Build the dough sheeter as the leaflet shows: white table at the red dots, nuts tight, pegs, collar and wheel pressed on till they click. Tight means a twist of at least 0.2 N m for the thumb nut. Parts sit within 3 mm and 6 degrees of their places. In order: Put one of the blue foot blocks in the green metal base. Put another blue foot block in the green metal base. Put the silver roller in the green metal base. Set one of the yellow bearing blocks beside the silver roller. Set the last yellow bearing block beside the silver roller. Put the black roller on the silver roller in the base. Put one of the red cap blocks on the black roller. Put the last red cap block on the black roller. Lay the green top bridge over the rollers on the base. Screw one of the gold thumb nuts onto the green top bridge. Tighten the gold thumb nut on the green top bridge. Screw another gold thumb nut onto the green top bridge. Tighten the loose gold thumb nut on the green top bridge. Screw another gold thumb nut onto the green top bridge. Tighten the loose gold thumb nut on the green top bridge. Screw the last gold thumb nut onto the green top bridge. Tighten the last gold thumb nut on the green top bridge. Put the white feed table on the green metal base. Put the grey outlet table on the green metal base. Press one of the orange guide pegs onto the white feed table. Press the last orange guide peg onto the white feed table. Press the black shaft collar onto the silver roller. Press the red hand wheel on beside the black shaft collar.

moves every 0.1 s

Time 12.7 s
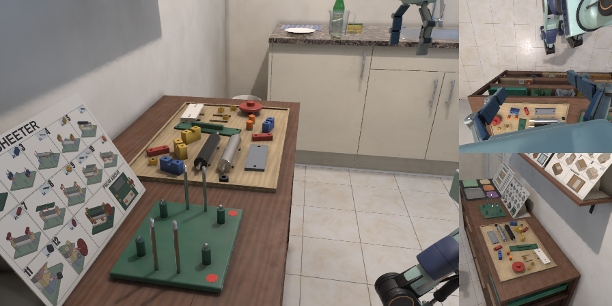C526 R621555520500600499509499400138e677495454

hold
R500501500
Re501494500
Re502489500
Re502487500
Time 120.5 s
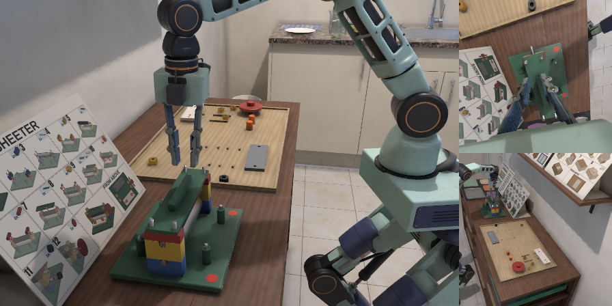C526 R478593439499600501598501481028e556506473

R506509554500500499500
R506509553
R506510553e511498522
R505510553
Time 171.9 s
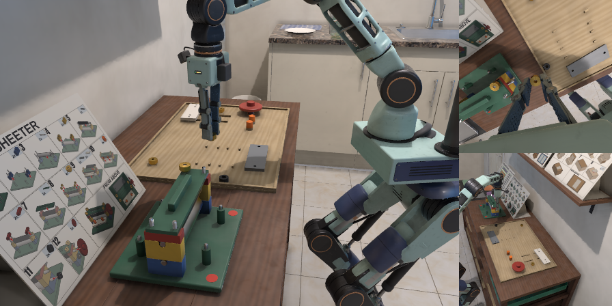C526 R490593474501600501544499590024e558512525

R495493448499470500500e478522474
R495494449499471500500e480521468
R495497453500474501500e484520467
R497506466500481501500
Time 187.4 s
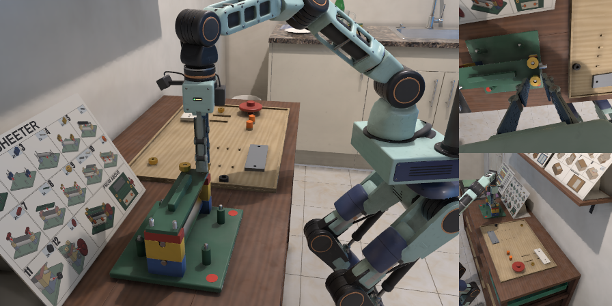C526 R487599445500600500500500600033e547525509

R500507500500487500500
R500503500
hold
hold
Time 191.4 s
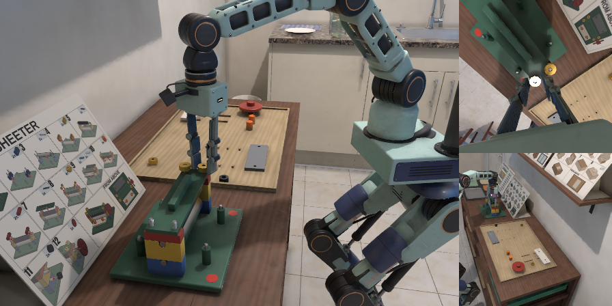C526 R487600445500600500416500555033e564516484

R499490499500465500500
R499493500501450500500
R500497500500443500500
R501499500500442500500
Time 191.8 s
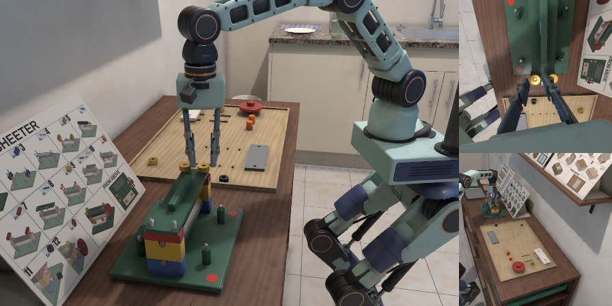C526 R486598445500600500400500496033e563515488

R500500500501441500500e493501513
R500500500501441500500
R500500500500443500500
R500501500500443500500
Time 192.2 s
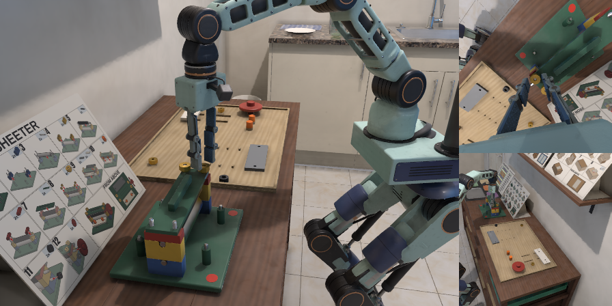C526 R487598445500600500448500414033e560516492

R500501500500443500500
R500500500500443500500
R500500500501443500500
R500500500501443500500
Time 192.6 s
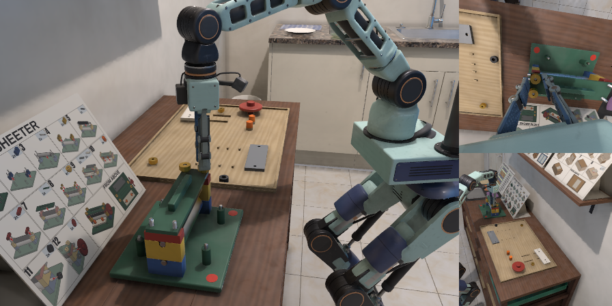C526 R486598445500600500531500405033e558516496

R500500500500441500500
R500500501500442500500
R500500500501443500500
R500500499501441500500
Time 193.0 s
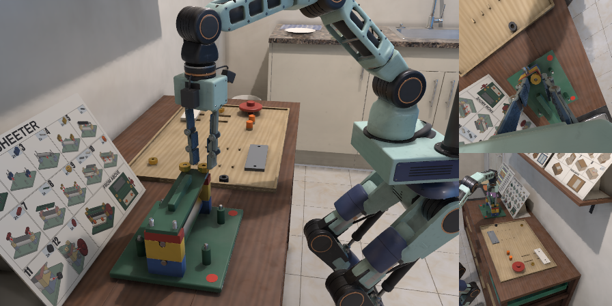C526 R486598445500600500593500462033e555518500

R500500500500442500500
R500500500500442500500e492505512
R500500501500442500500
R500501500500442500500
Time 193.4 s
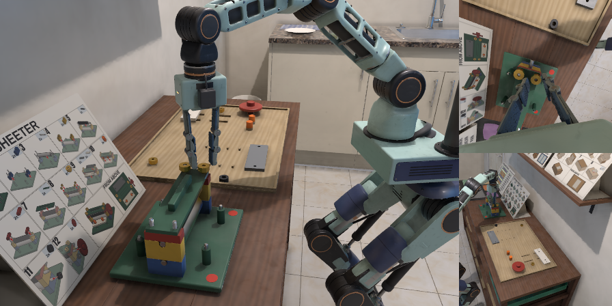C526 R486598445500600500593500537033e552520504

R500500500500443500500
R501501500501442500500
R500503500500441501500
R500505499500445500500
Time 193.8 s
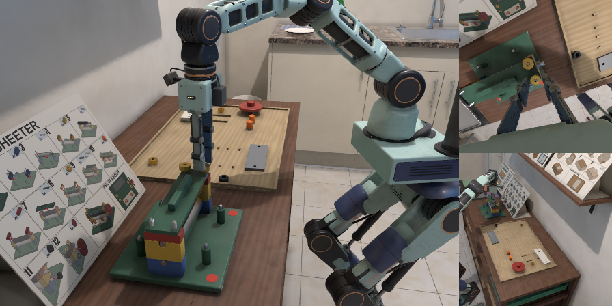C526 R487598445500600500522500598033e549522507

R500508500500458500500
R500509500500474500479
R500506500500487500500
R499503500
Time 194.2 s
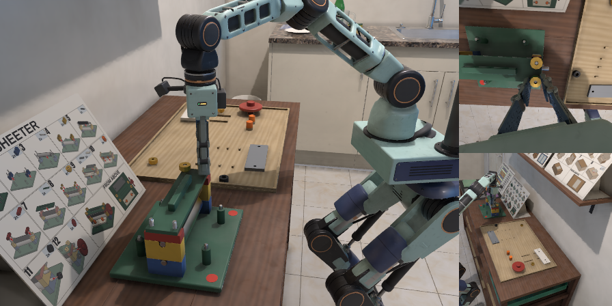C526 R487601445500600500487500599025e547525509

R500502500
hold
hold
R500502500500519500500e501500501
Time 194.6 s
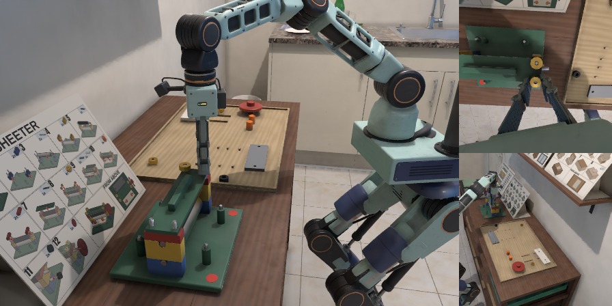C526 R487601445500600500490500600024e547525508

R500501500500538500500
R500501500500551500500
R500501500500556500500
R500501500500559500500
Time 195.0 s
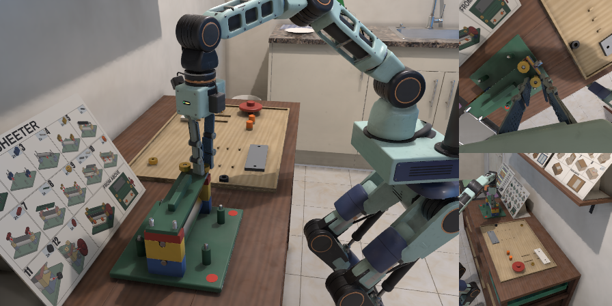C526 R487601445500600500563500578024e549523506

R500501500500558500500
R499501500500558500500
R499501500500560500500
R499501500499559500500
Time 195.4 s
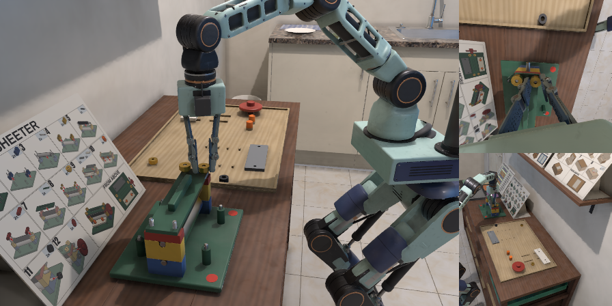C526 R487601445500600500600500502024e552520502

R499501500499560500500
R499501499500558500500e505497493
R499501499500559500500
R499501500500559500500
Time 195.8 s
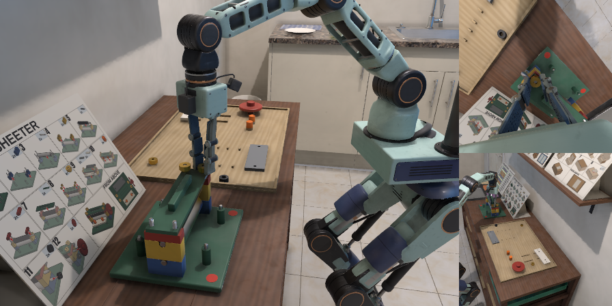C526 R487601445500600500565500424024e555518499

R499501500500558500500
R499501500500559500500
R499501500499559500500
R499501500499559500500
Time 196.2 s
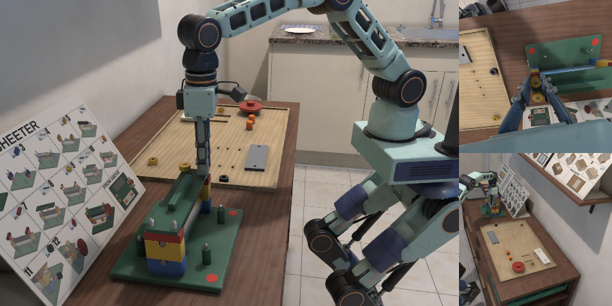C526 R487601445500600500483500402024e558517494

R499501500500559500500
R499501500500558500500
R499501500499559500500
R499501500499558500500
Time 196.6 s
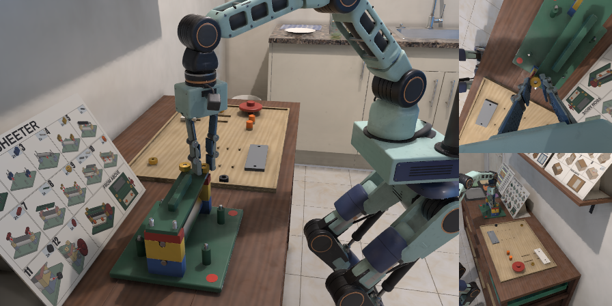C526 R487601445500600500413500451024e561516490

R499501500500559500500
R499501500500558500500
R499501500500558500500e504500493
R499501500500552500500
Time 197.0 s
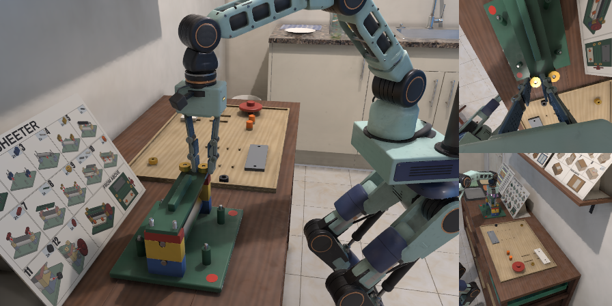C526 R487602445500600500406500534024e563516486

R499501500500544500514
R499501500500526500509
R500500500500509500500
hold
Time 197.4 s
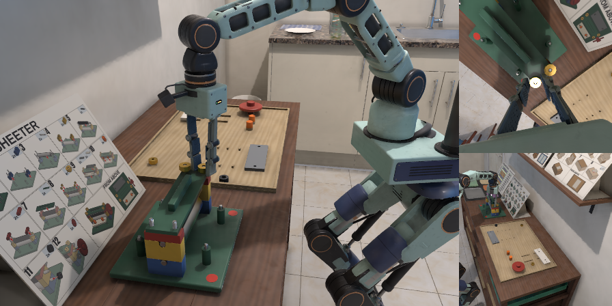C526 R487602445500600500421500562033e564516484

hold
hold
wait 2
R499499501
hold
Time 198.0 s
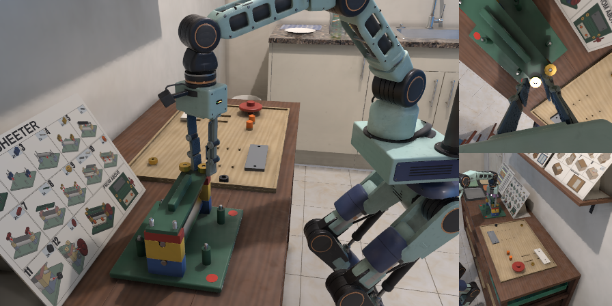C526 R487602445500600500421500562033e564516484

hold
hold
R500495500500493500500
R500491500500483500500
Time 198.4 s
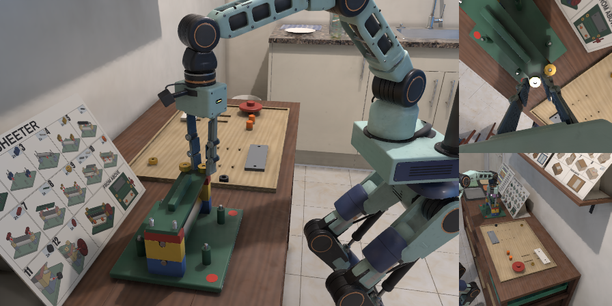C526 R486601445500600500421500561033e564516484

R500491500500467501500
R500494500500454501500
R500497500501447500500
R500499500501446500500
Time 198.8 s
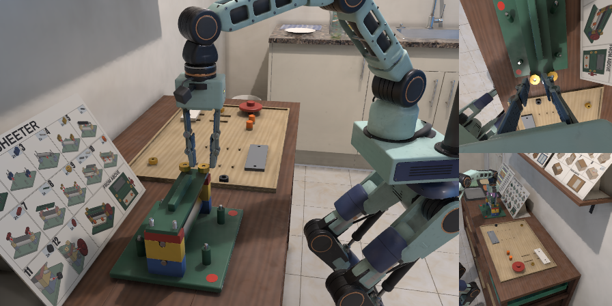C526 R486598446500600500400500501033e563515487

R500500500500446500500
R500500500500447500500
R500500500500446500500
R500500500501446500500
